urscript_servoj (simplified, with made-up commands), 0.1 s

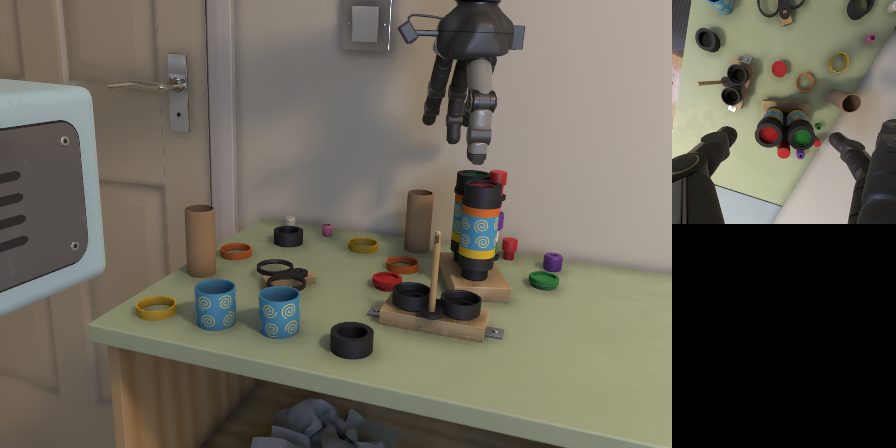R joints 9 50 4 77 -4 55 -31, 856 -91 998, -2 0 -100, 89 46 -1, 126, tips 0 -76 176, 30 123 158, 0 73 178, -30 123 158. Torso joints 582. Camera -14 -318 1144, 86 42 -30, 44 -90 3
servoj([0.1600, 0.8671, 0.0779, 1.3380, -0.0736, 0.9542, -0.5482])
rq_move(45)
set_thumb([0.000, -0.076, 0.176])
set_index([0.030, 0.123, 0.158])
set_middle([0.000, 0.073, 0.178])
set_ring([-0.030, 0.123, 0.158])
set_torso([0.582])

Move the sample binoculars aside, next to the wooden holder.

servoj([0.1728, 0.9056, 0.0682, 1.2955, -0.0719, 0.9461, -0.5425])
rq_move(44)
set_thumb([0.000, -0.076, 0.175])
set_index([0.030, 0.125, 0.157])
set_middle([0.000, 0.073, 0.179])
set_ring([-0.030, 0.125, 0.157])
